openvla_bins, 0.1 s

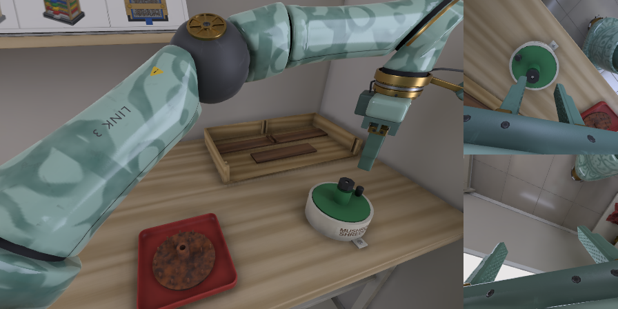R 524 350 -198, 0 84 54, -80 -32 50, 110. L 255 4 409, 1 84 55, -64 43 -64, 44. Base. Head 37 33. Camera 1295, 0 -84 -54

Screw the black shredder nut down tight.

128 128 128 128 128 128 255 129 127 123 128 128 128 102 128 128 128 128 128
